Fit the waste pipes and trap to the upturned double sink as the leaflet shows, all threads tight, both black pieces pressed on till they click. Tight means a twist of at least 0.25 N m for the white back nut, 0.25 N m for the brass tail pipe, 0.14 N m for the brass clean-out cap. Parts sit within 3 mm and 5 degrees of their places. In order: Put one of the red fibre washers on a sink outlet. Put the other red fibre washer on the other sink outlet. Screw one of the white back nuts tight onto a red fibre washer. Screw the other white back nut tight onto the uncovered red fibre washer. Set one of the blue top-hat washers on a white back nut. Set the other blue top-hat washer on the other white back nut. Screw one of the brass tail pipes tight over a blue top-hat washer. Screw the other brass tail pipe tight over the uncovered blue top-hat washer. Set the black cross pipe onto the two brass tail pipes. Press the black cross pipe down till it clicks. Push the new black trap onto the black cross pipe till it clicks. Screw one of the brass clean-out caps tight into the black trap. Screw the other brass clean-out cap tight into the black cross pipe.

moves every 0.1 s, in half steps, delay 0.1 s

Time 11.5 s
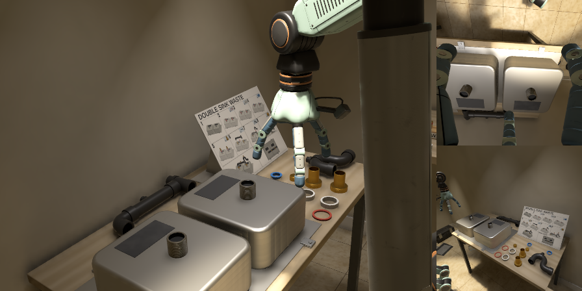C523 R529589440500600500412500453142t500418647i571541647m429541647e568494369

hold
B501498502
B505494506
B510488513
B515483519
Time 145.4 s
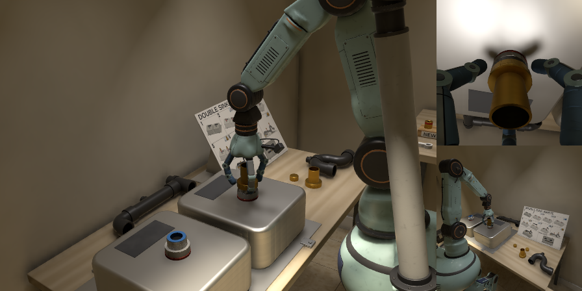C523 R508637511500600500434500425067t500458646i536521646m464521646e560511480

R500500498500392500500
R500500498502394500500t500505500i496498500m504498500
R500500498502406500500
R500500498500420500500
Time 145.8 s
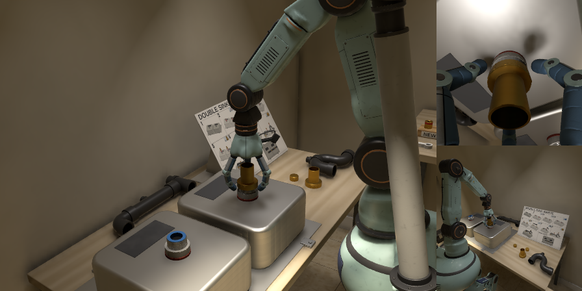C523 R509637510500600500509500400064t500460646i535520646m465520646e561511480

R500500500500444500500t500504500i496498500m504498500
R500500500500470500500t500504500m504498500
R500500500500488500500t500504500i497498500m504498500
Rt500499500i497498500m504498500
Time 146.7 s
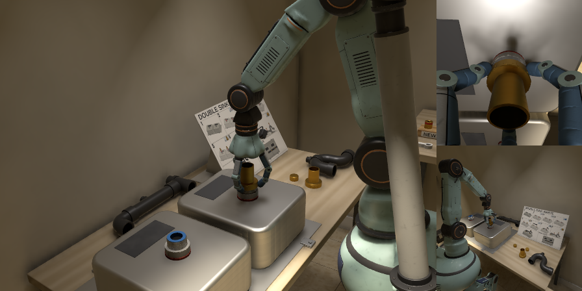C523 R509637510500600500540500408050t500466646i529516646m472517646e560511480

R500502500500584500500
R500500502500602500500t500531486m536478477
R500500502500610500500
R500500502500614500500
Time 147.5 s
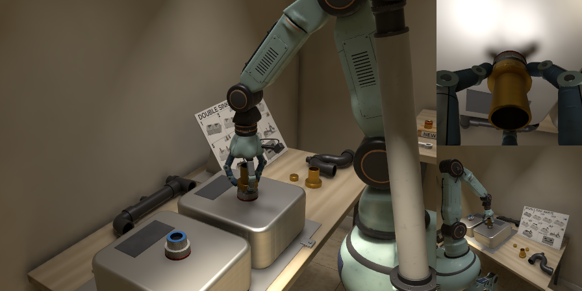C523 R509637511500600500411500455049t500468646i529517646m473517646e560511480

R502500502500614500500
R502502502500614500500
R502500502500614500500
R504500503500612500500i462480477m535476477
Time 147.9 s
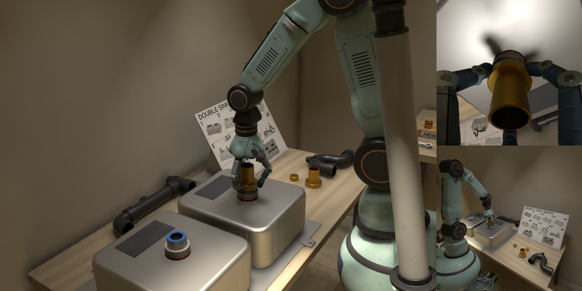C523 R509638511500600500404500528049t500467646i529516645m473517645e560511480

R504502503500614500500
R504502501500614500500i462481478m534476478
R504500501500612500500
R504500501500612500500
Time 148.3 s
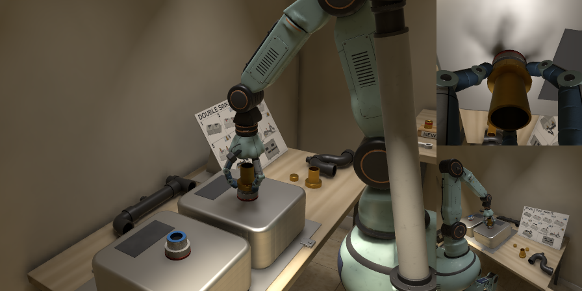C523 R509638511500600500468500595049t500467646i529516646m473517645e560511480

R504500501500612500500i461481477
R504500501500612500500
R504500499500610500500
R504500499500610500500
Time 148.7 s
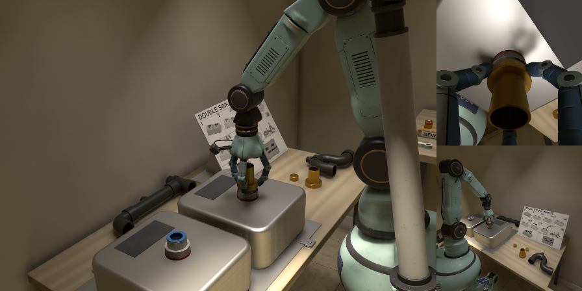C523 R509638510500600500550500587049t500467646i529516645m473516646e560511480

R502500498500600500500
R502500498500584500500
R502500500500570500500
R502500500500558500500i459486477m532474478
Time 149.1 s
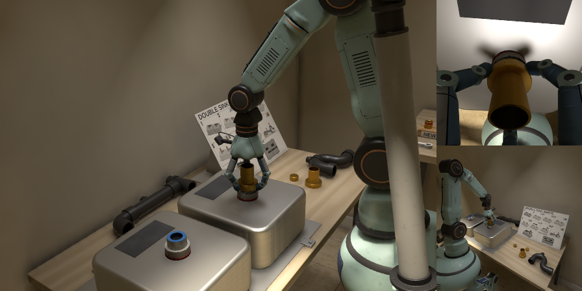C523 R509638510500600500594500535049t500467646i531512645m476520645e560511480

R502500500500546500500i457488477m529471478
R502500500500534500500i456492478m527468479
R502500502500520500500i455494477m525466479
Ri454495477m524464479
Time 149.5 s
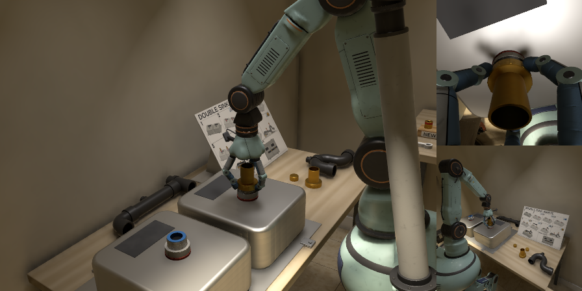C523 R509638510500600500600500509049t500467646i533509645m479523645e560511480

Ri453496476m524463478
Ri453497476m523462478
R504500501500504500500t501524491i460495483m521469484
R504500501500490500500t500508498i487497497m508491497
R504500501500480500500t500499500i501500500m500501500
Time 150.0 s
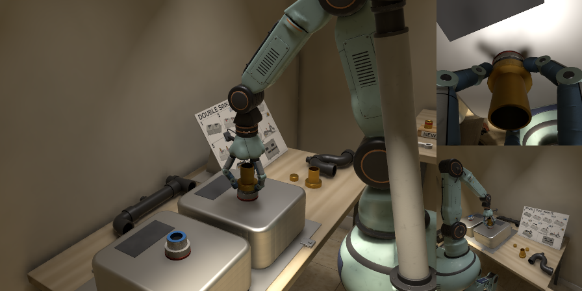C523 R509638510499600500600501508049t500467646i533509645m479523645e561511480

R502500500500486498500t500497500i503501500m498502500
R502500500500496498500t500496500i504502500m497504500
Rt500493500i505507501m490502501
Rt500493500i502509501m489499501
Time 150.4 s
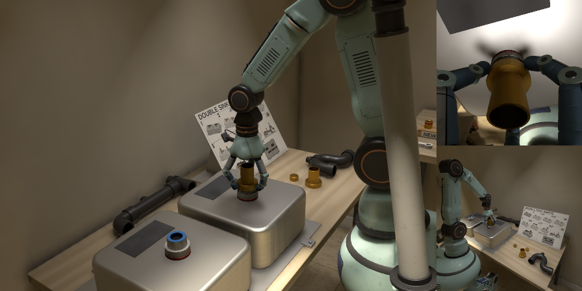C523 R509638510500600500598500519057t500462646i536511646m475525645e561511480

Rt500496500i500508501m491497501
R498498500t500500501i499505500m495497500
R498488500t500501500
R500476500t500501500
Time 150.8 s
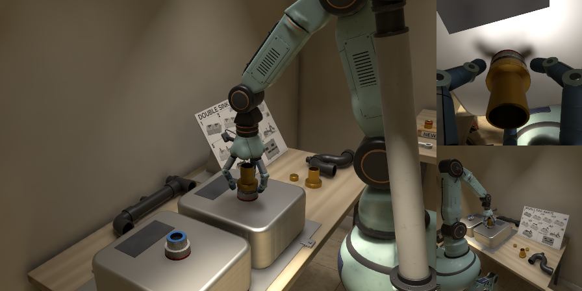C523 R509637510500600500598500519067t500457647i537520646m465522646e561511479

R502456500i500501500m499499500
R500438500
R500428500
R503428507498498500500t500497500i503502500m497501500
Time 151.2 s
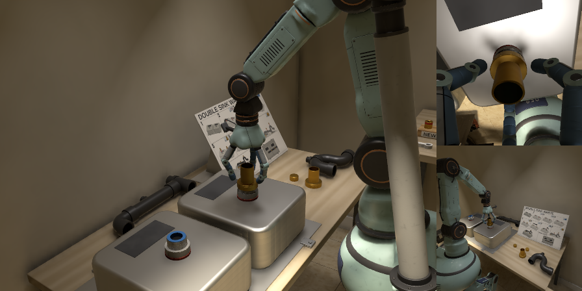C523 R509626510500600501598500519067t500458646i536520646m464521646e569509475

R508444528498490500500
R518464553500480500500
R528488581500458500500i501501500
R540504602500436500500m499501500
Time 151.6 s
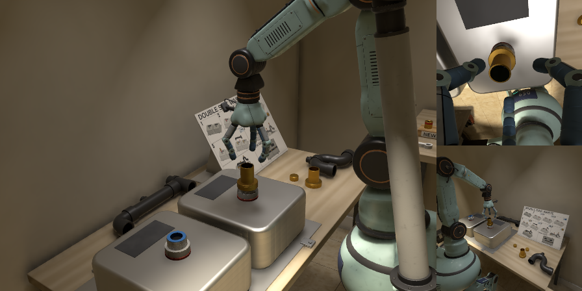C523 R511616516500600500596500526072t500455646i539522646m462522646e572508473

R548518604502420498500
R552526603502408498500
R558532596502404500500
R562538593502404500500
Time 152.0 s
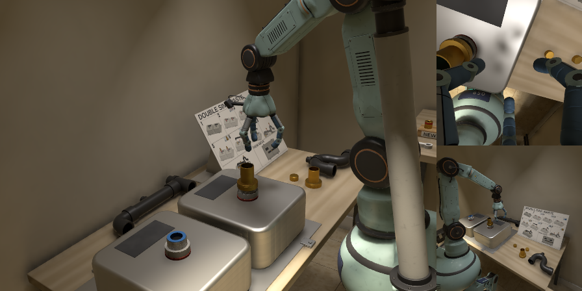C523 R522619541500600499559501581073t500455646i539522646m461523646e564511482

R566540585502406498500
R571542582504404499500
R576546577502402498500
R577548571502404498500
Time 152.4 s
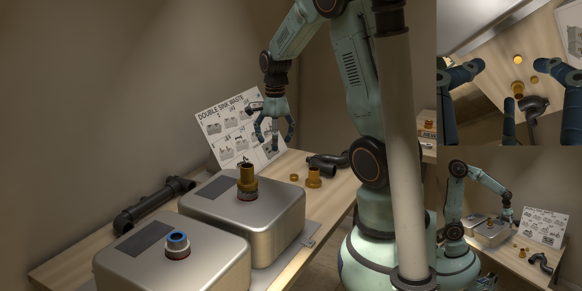C523 R537628559499600499492501600073t500455646i539522646m461523646e560515495

R580552566502404498500
R584556560502404498500
R586562557502408500500
R587566553502418498500
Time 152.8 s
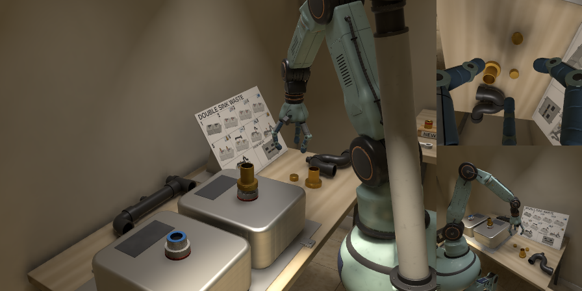C523 R555639574499600499428500570074t500455646i539522646m461523646e562520511

R579572543502440498500
R567576532502462498500
R541566519500482498500
R513546505
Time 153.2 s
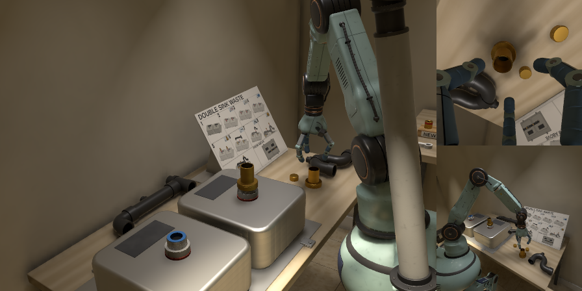C523 R571655582499600499407500537074t500455646i539522646m461523646e566528525

R500524500
hold
hold
hold
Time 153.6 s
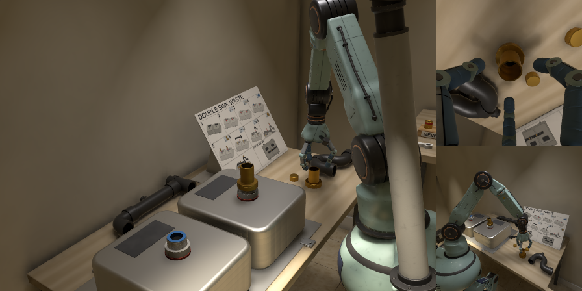C523 R571659583500600499407500536074t500455646i539522646m461523646e566530527

R499514496502500500500
R497528493
R497548493
R500560498t500504500i497498500m503498500
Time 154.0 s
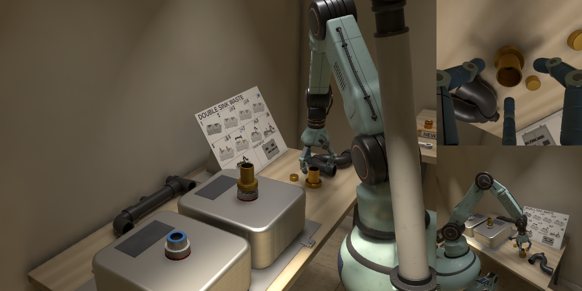C523 R571665582500600500407500536074t500455646i539522646m461523646e565533530

R500560500t500508499i490494499m510494499
R500548500t500503500i497498500m503498500
R500532500t500510498i487493497m513493497
R500520500t500498501i503502501m498501501
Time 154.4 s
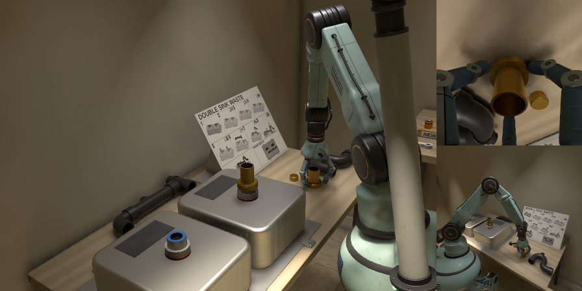C523 R571675582500600500407500536061t500461646i533519646m467519646e565538535

Ri503502501
Ri506504501m494503501
Ri503502500
Rt500505500i496498500m504498500
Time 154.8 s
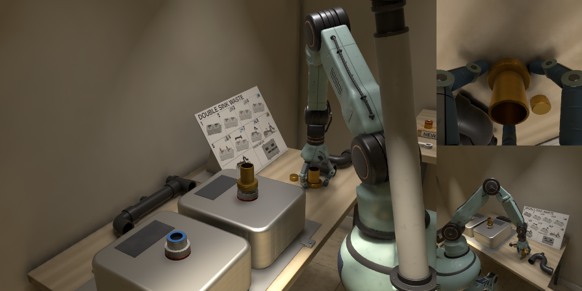C523 R571677582500600500407500536065t500459647i535521646m465520646e564540537

Ri496498500m504498500
Rt500506500
Rt500506500i496497500m504498500
Rt500506500i496497500m504498500
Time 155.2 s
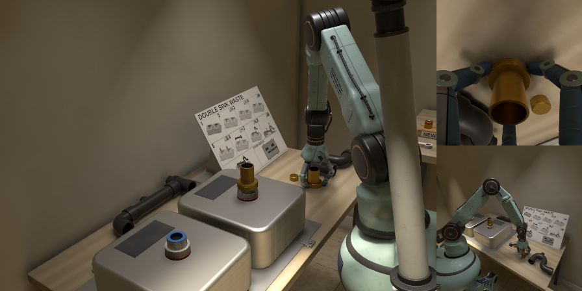C523 R571677582500600500407500536056t500464647i532519646m468518647e564540537

Rt500500499m504498500
Rt500507498i492496498m508495498
Rt500520493i477487490m523486490
Rt500531486i465480480m535480480
Rt500533484i462478476m538478476
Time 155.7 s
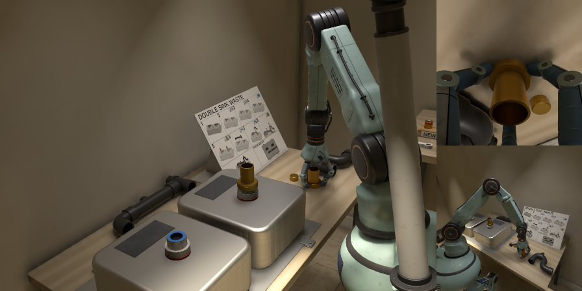C523 R571677582500600500407500536051t500467647i529517646m471517646e564540537

Ri463478477m537478477
R500500500t500531485
Ri463477477
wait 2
R500484500500498500500
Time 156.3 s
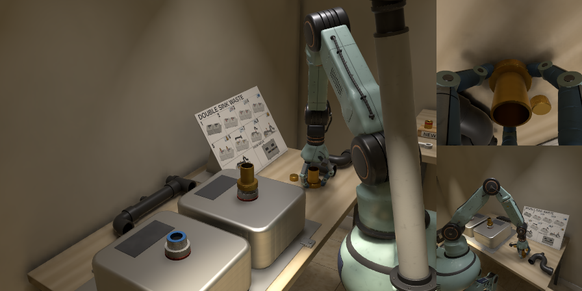C523 R571677582500600500407500536049t500469646i529517646m472517646e564540537

R496462497
R479434492500492500500
R461416484500484500500
R439406471500472500500
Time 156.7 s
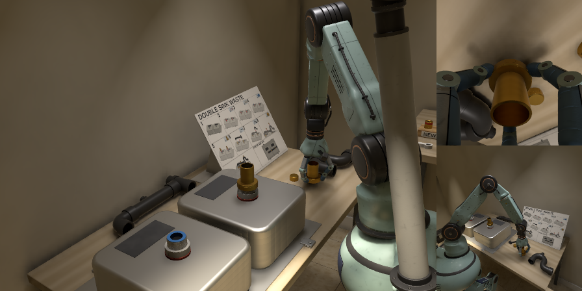C523 R568667580500600501405500531049t500469646i529517646m472517646e563531527

R424408462500460500500
R417418458500446500500
R414424453498432500500
R413432449498426500500
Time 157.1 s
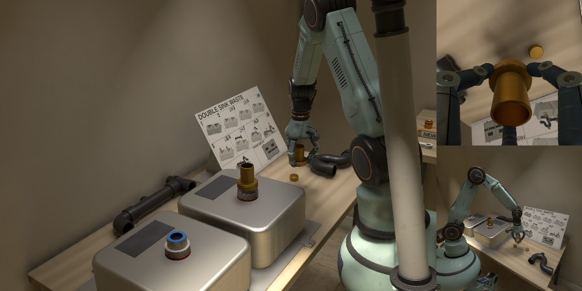C523 R554649573500600501400500504049t500469646i529517646m472517646e560523513

R409434446500422500500
R410440442500422502500
R413444439498422502500
R413448435498422500500
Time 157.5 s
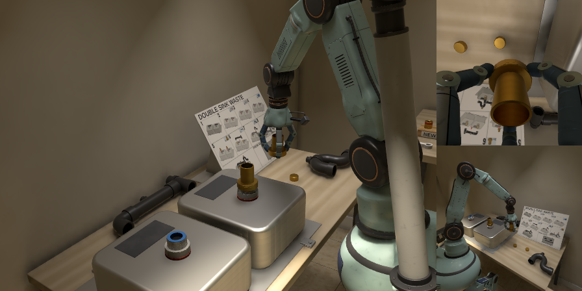C523 R532634560500600501418501443049t500469646i529517646m472517646e558515495

R412452431498422500500
R413456425498422502500
R416462421498422502500
R417466417500422502500
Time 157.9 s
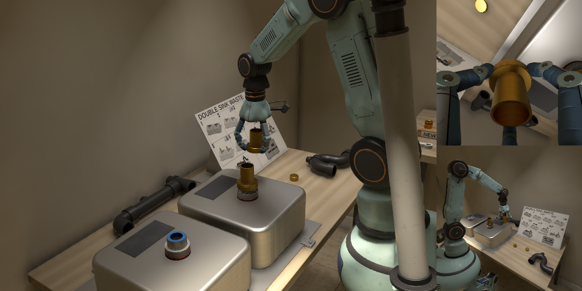C523 R513623544500600501464501407049t500469646i529517646m472517646e559513486

R418470414500422502500
R423476408498422502500
R427482407498424502500
R431486402498422502500
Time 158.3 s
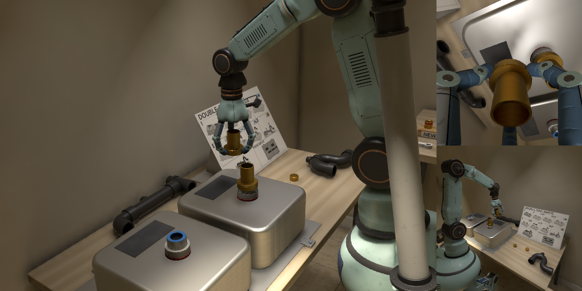C523 R498618527500600501515501401049t500469646i529517646m472517646e560512482

R435492399498424500500
R436498395498422500500
R442502394498424502500
R445506391498422502500
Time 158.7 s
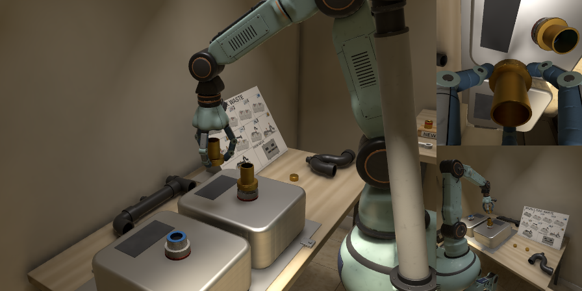C523 R484616505501600501568500426049t500469646i529517646m472517646e557512479

R449512389498424502500
R453518384498430502500
R457522383498440502500
R462530380498452500500
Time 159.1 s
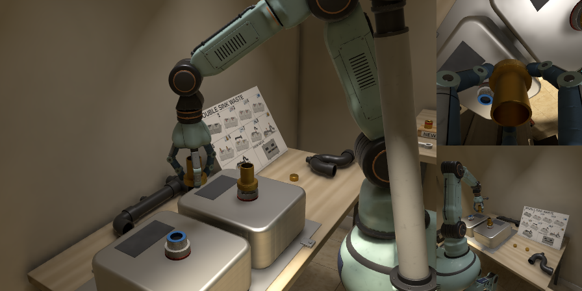C523 R473618480500600500597500474049t500469646i529517646m472517646e550514477

R467534385498468500500
R473534403498482502500
R481534423498492502500
R489532455
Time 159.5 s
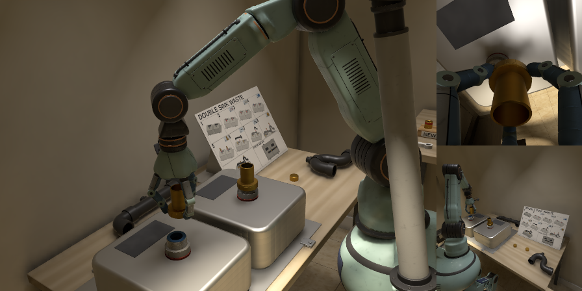C523 R466625454500600500600500502049t500469646i529517646m472517646e539520469

R497528485
R500516498
R500506500
hold
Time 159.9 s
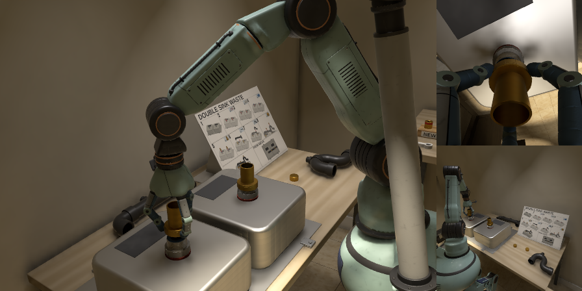C523 R465630450500600500600500503049t500469646i529517646m472517646e536521468

hold
R498508502t500530486i463476476m536477477
R494516501
R494520499
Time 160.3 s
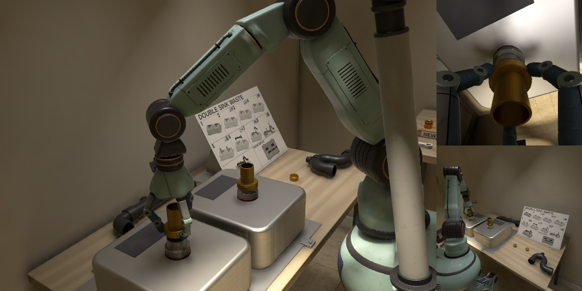C523 R464632450500600500600500502049t500469646i529517646m472517646e535522468

R498520500
R500518500
R500514500
R500508500
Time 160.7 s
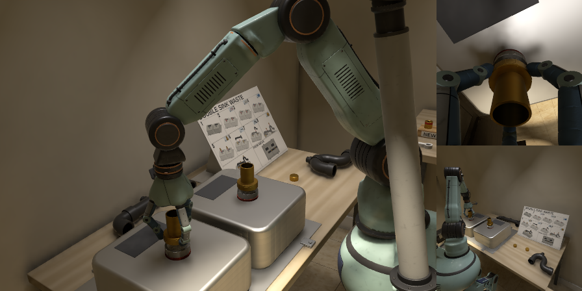C523 R464635450500600500600500502049t500469646i529517646m472517646e533523468

hold
hold
R500506500500526500500
R500506500500558500500
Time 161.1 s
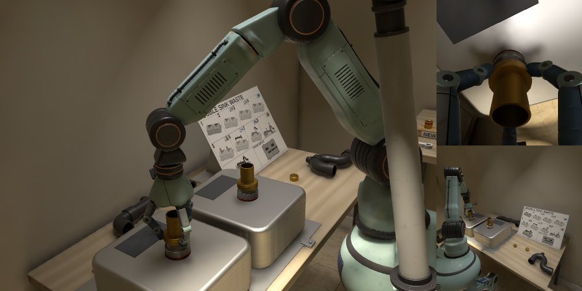C523 R464635450499600500600501494049t500469646i529517645m472517646e533523468

R498506502498586498500
R498506502498606498500
R498506502498616500500
R500506502498618500500
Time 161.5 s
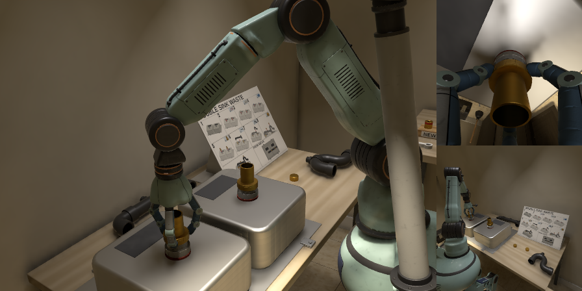C523 R464635450500600501577500436049t500469646i529517646m472517646e533523468

R499506504498618500500
R499506504500618500500
R499506504500618500500
R499508504498618500500
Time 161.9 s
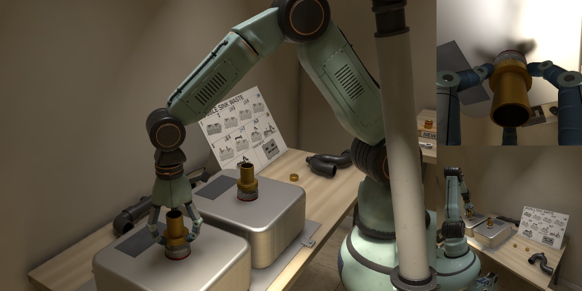C523 R464636450500600501489501401049t500469646i529517646m472518646e533523468

R499506504498618502500
R501506504500620500500
R501508504500618500500i463478477m535475477
R502508502500618500500
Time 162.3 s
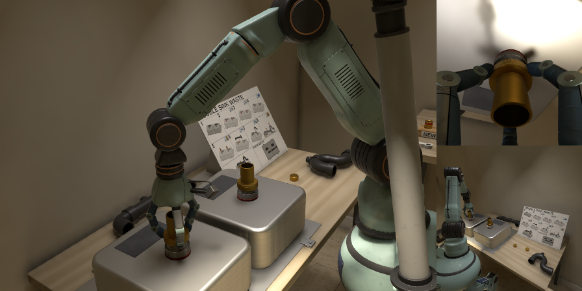C523 R465636450500600500422500437049t500469646i529517646m472518646e533523468

R502506502500618500500
R502508502500618500500
R502508502500620500500
R502506502500618500500
